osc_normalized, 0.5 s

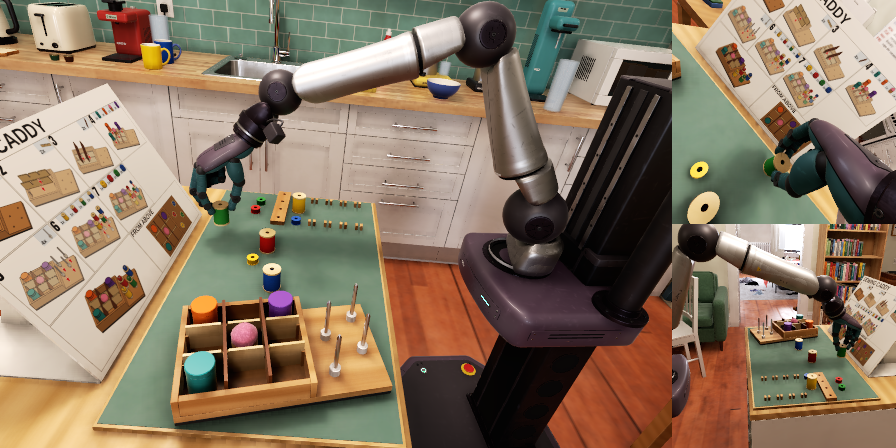R 669 -46 931, 0 0 -100, 98 20 0, 22, tips 14 27 125, 24 63 126, 6 65 125, -10 40 58, -21 40 53. Base. Camera 551 626 1310, -13 -84 -52, -99 10 10

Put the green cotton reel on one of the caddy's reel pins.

[-0.417, 0.547, 0.124, 0.000, 0.000, 0.000, 0.86, 0.003, 0.019, -0.008, -0.001, -0.007, -0.001, 0.000, 0.000, 0.000, -0.006, 0.005, -0.005, -0.002, 0.006, -0.008, 0.000, 0.000, 0.000]
